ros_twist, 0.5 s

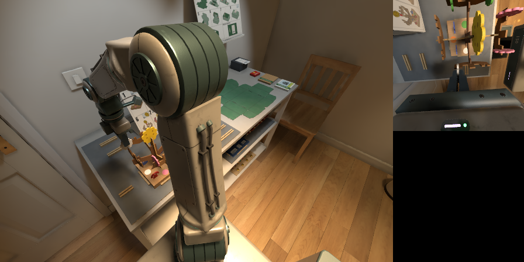R 461 -10 222, 0 0 -100, -100 -1 0, 3. Base. Camera -18 93 684, 51 -50 -70, -70 -72 0

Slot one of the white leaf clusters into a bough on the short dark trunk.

twist: {linear: {x: 0.001, y: -0.001, z: -0.015}, angular: {x: 0.00, y: 0.00, z: 0.00}}
gripper: {position: 0.000}
cmd_vel: {linear: {x: 0.000, y: 0.000}, angular: {z: 0.000}}
